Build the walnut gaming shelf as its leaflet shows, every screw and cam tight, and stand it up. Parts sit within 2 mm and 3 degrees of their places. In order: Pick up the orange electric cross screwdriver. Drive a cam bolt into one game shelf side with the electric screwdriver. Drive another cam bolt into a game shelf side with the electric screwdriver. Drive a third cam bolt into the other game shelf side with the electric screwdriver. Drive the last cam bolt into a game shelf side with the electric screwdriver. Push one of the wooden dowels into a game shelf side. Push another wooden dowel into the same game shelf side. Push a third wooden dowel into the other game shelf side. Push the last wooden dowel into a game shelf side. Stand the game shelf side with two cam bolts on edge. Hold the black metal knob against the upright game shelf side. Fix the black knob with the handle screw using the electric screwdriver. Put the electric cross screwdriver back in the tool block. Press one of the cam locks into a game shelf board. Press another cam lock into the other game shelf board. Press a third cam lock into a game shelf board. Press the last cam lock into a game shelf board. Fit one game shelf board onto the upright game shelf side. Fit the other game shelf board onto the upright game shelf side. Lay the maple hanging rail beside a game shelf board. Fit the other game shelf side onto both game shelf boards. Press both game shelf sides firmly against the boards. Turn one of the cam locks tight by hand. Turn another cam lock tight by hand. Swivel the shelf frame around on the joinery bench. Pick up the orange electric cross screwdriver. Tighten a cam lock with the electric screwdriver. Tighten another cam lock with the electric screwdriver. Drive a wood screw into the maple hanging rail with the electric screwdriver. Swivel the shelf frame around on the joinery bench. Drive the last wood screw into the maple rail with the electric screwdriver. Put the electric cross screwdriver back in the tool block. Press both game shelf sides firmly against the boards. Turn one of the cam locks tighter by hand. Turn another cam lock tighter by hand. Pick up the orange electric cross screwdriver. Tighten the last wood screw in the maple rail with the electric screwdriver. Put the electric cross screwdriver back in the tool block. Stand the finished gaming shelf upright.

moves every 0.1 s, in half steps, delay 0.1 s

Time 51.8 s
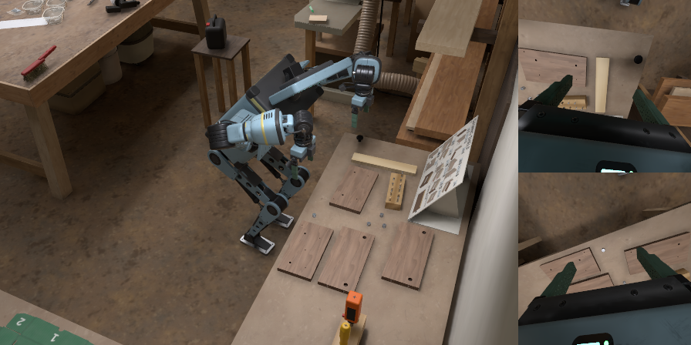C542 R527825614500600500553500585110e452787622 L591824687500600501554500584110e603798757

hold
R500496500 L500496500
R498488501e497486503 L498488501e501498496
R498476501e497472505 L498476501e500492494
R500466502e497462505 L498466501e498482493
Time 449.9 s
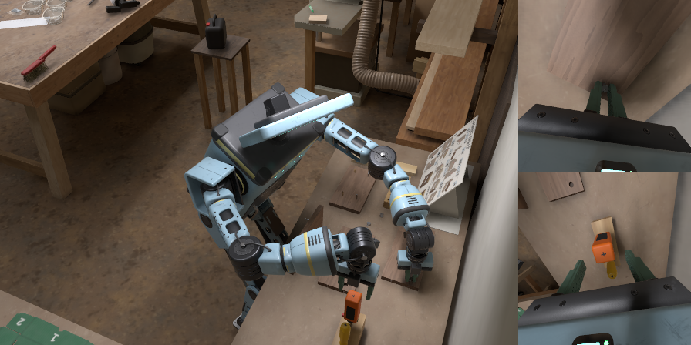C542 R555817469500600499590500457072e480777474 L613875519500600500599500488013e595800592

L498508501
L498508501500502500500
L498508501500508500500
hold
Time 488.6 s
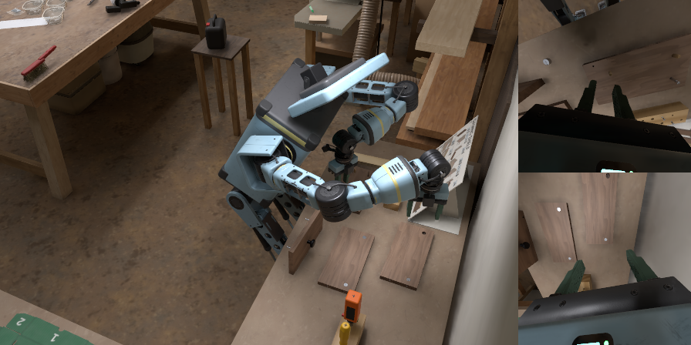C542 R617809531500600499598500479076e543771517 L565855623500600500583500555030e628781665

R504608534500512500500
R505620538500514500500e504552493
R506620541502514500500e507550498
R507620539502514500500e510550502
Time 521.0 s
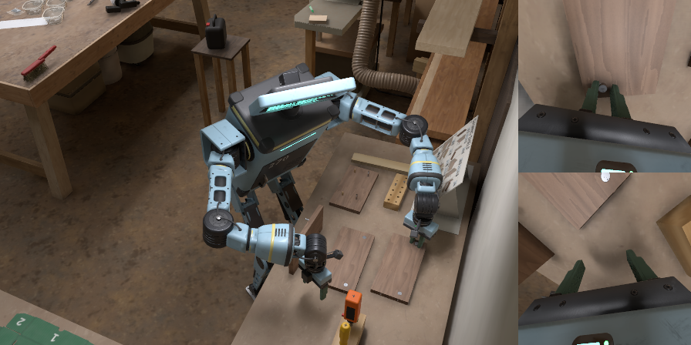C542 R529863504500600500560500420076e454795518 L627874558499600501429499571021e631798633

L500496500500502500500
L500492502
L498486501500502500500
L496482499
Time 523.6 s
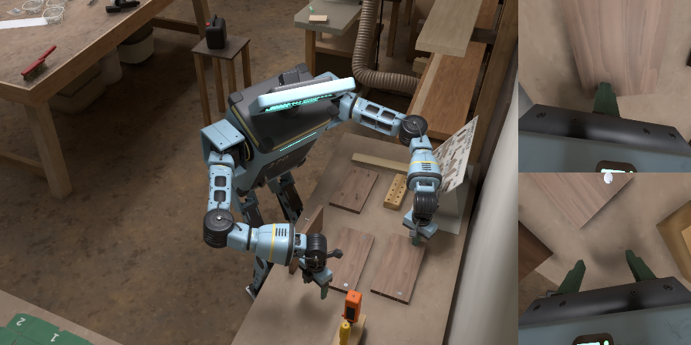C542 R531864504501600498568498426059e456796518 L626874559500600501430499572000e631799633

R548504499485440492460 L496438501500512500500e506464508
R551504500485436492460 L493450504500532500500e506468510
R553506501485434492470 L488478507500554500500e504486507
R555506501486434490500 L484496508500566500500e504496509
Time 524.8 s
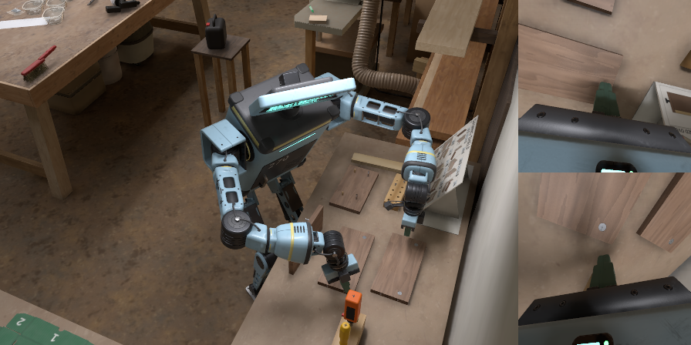C542 R557866504525596488594479527000e468799519 L618865563500600501546499589000e633793637

L483502510500572500500e501500502
R500502500 L483504510500570500500e503500505
L484502508500570500500e501500502
L484502508502572500500e500500500
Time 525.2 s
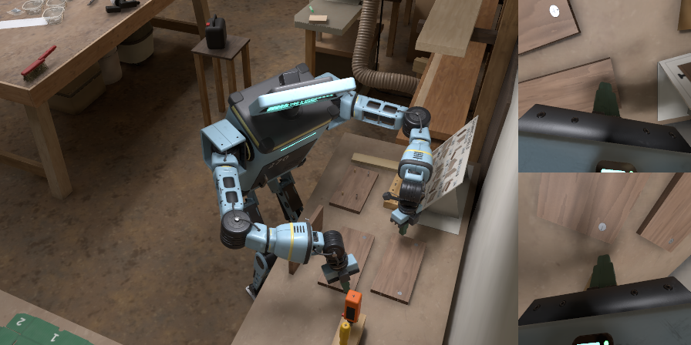C542 R557866504525596488594479527000e468799519 L614865565500600500585500552000e634793638

L484500508500572500500e501498502
L482502508500570500500e501500502
L484500508500570500500e501500502
L484502508500572500500e500498500
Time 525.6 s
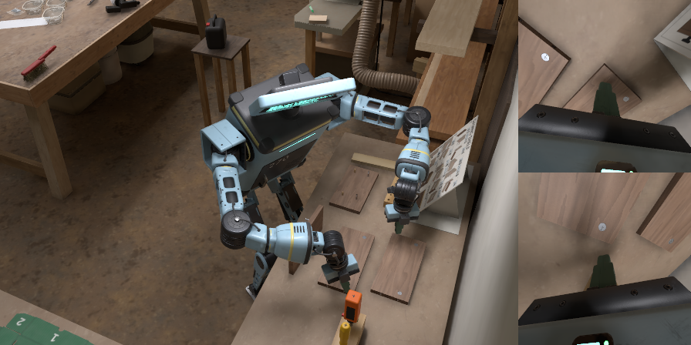C542 R557866504525596488594479527000e468799519 L611866567500600500600500501000e634793638

L484502508500572500500
L484502508502570500500
L484502508502570500500
L482500508500570500500
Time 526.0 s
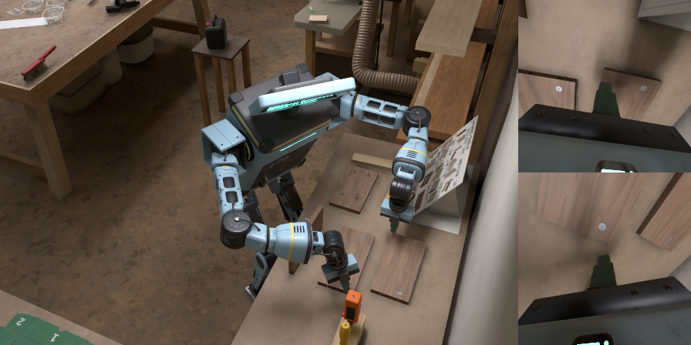C542 R557866504525596488594479527000e468799519 L606866569500600501582501443000e634793639

L483500510500572500500e501494502
L483502510500572500500e500492500
L484502508500570500500e500496500
L484500508500570500500
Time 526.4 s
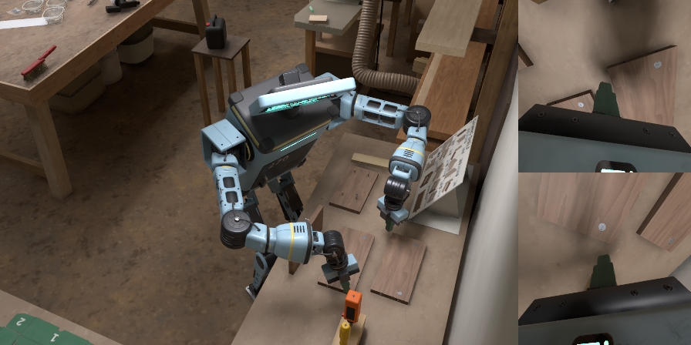C542 R557866504525596488594479527000e468798519 L603866571500600500541500409000e634792639

L484502508500572500500
L484502508500572500500
L484502508502570500500e499496498
L484500508502570500500e499492498
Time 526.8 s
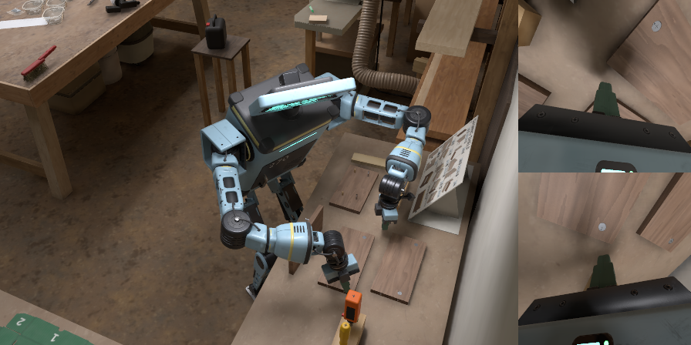C542 R557866504525596488594479527000e468799519 L599866573500600500494500400000e635793639

L482500508500572500500e499496498
L484502508500572500500e500498500
L484502508500570500500e500498500
L484502508500570500500e500498500
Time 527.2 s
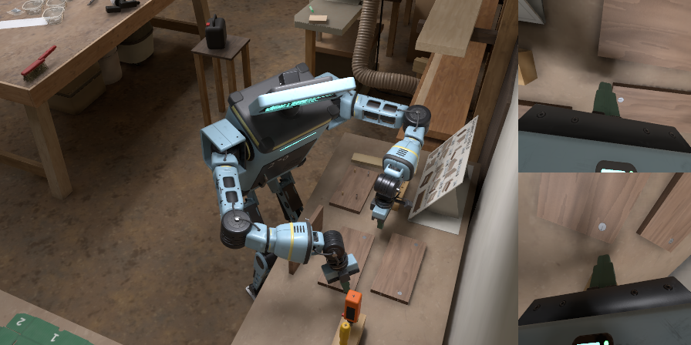C542 R557866504525596488594479527000e468798519 L595866575500600501438501421000e634791639

L484502508500570500500e500498500
L484500508500568500500e499498498
L484500508500564500500e500498498
L488500505502548500500e500498498
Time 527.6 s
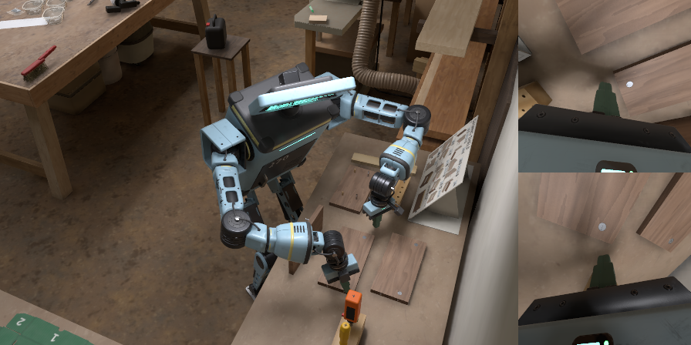C542 R557866504525596488594479527000e468798519 L592867576500600500410500457000e634791638

L493500504502530500500
hold
L500502502500504500500
hold
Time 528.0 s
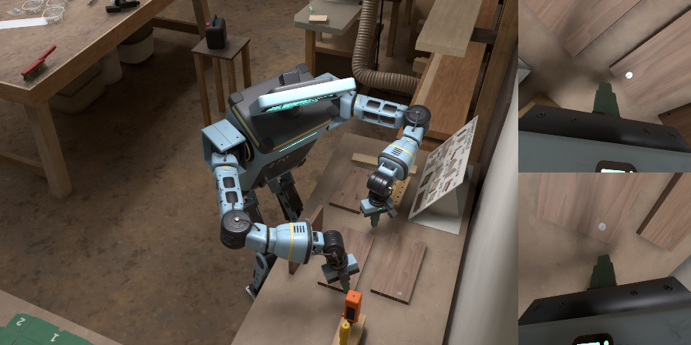C542 R557866504525596488594479527000e468799519 L591867577500600501403501476000e634791638

hold
R502514499500498500500 L498514500500498502500
R502528499500496500500 L496530499
R502540499 L496540499498498500500
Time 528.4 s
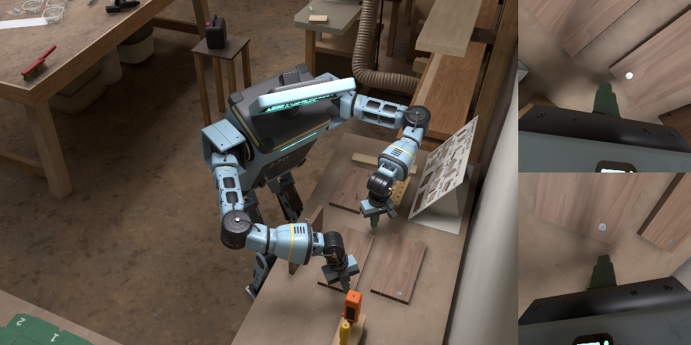C542 R557869504525596489594479528000e468800519 L590870577499600501403500475000e634793638

R502544499500498500500 L496540499498498500500
R502540500500498500500e507514504 L497536497
R503530503 L497528495
R504514507 L498516493
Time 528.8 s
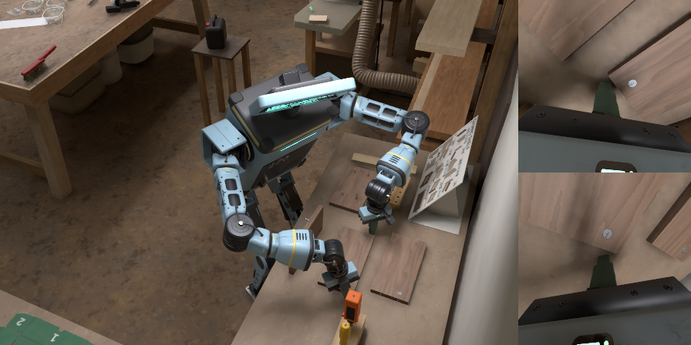C542 R557876504525596489593479529000e470803520 L590877577500600500403500474000e633797637

R504506509 L496504493
L497498495
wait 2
R500500502 L500500498
R501500504 L499500496
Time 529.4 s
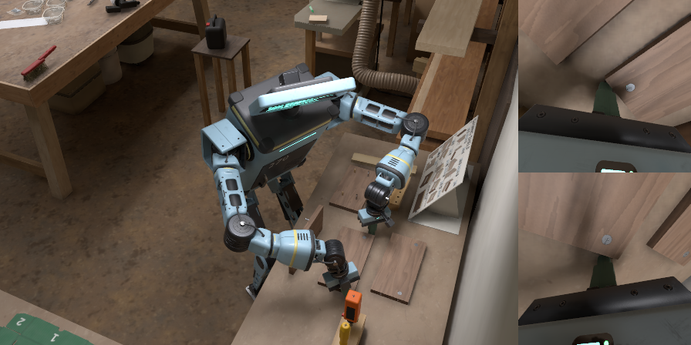C542 R558878505525596489593479529000e471804520 L589878576500600500403499474000e632798635

R503500505 L496500493
R504500507 L496500491
R504496507 L496498493500500502500
R504490507 L496492493501500504500
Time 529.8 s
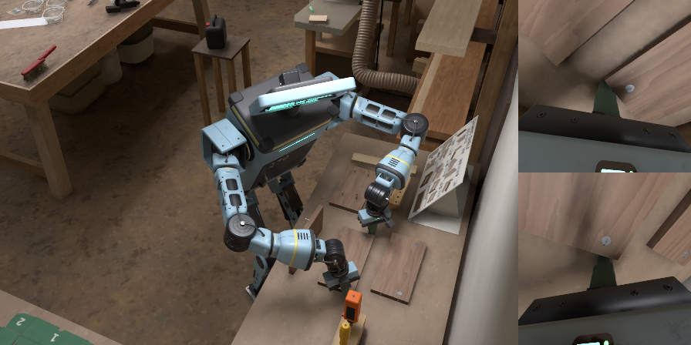C542 R558878505525596488593479529000e471804520 L589878575500600501403500474000e632798635

R502482509 L493482494502500509500
R500472510 L491470496501500513500
R497464512 L488462497502500515500
R495456513 L486456499506500518500
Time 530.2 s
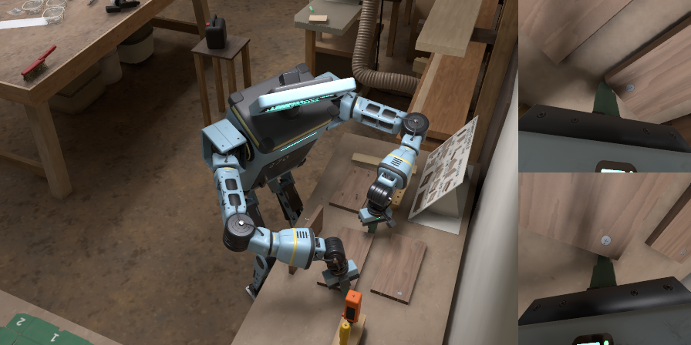C542 R557874505525596488594480529000e469802519 L588874575493600504404495474000e633797636

R490454516 L482454500507500522500
R485454517 L477452502506500524500
R481454520 L472454505506500524500
R476456521 L467456508509500523500
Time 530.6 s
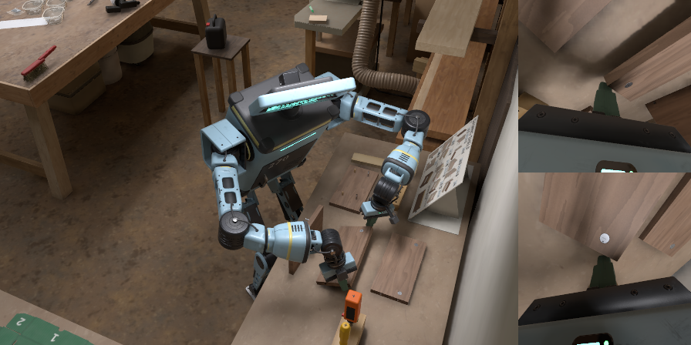C542 R554866506525596488594480529000e465799518 L585866577480598510405484473000e633796637

R474462520501498496500 L467460508504500516500
R477466519497498489500 L469464507499500504500
R477470519493498480500 L472468505494500490500
R477472519491498471500 L469472507487500478500
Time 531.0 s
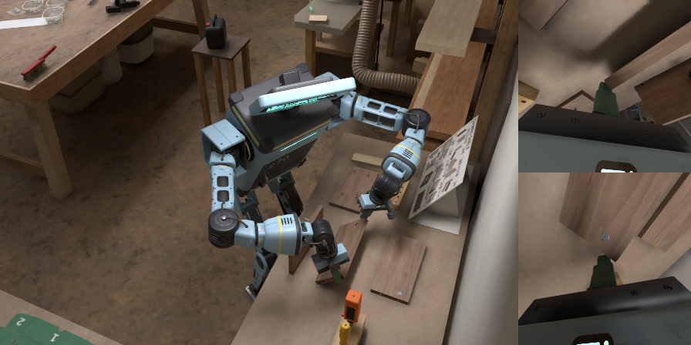C542 R549858509528595486593477529000e457795518 L579858580471595514407476472000e634795638

R475476518488498466500 L469474507483498471500
R477476517486500466500 L472478505483498467500
R477478517488500466500 L474480506483500467500
R477482517488498464500 L474482506483500467500
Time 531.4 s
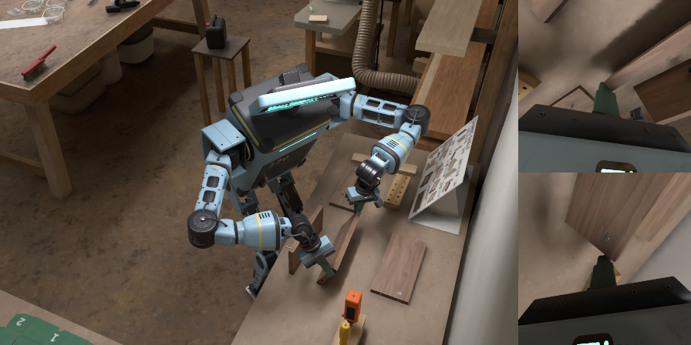C542 R542852512551583476584458533000e436798520 L573853582495600503404496474000e631786633

R477486517486498464500 L472484505483500467500
R477488517486498464500 L471488507483500467500
R477490519486498464500 L471492507483500467500
R475494518486498466500 L471494507483500467500
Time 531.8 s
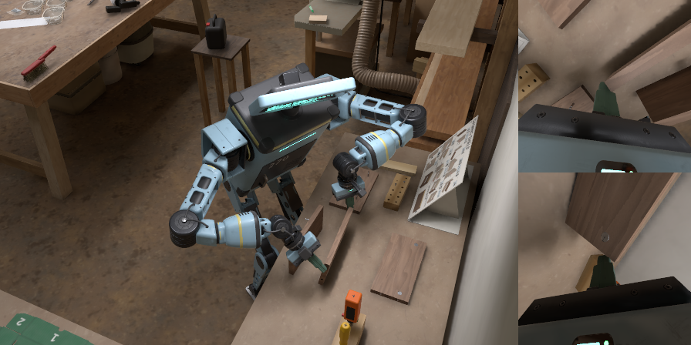C542 R538850515568567469573443538000e425802525 L568851584517598493405514473000e625781625

R482496516488498472500 L477496502486500474500
R491498512
hold
hold
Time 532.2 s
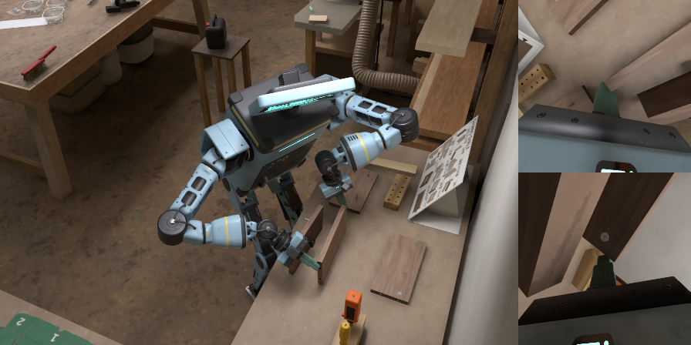C542 R533849517578551464562434543000e415807530 L564850586534593485409529472000e617777616

hold
hold
L497498495
R504502509 L497502495
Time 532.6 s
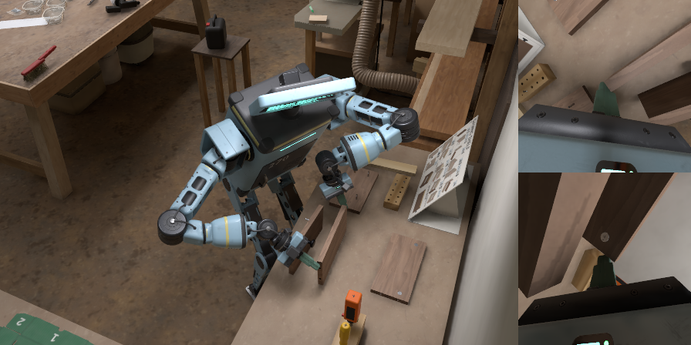C542 R533850517578551464562435543000e415806530 L564850586534593485408529472000e617778616

R504506509 L497508495
R504508509 L498508493
R504508509 L497506495
R499504512 L492504498
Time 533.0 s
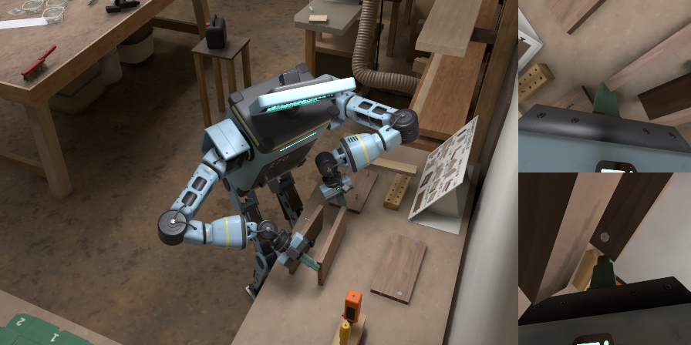C542 R533851517578551464562435543000e415807530 L564852586534593486408529472000e616779615

R495500513 L486500499
R495500513
L493498496
hold
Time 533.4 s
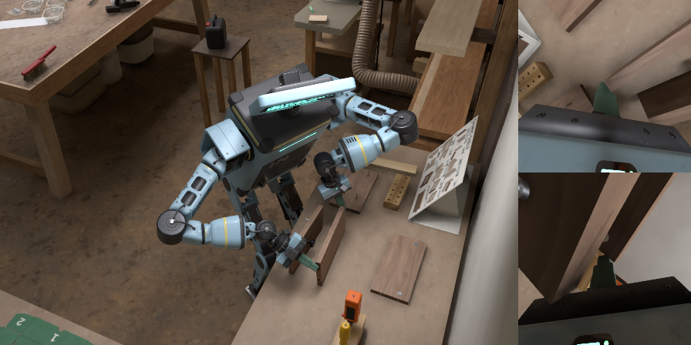C542 R532852518578550464562434543000e414807531 L562852586534593486409529472000e615779614

hold
R502500509
R500500510 L493498496
R497500512 L490500498
R495500513 L488500497
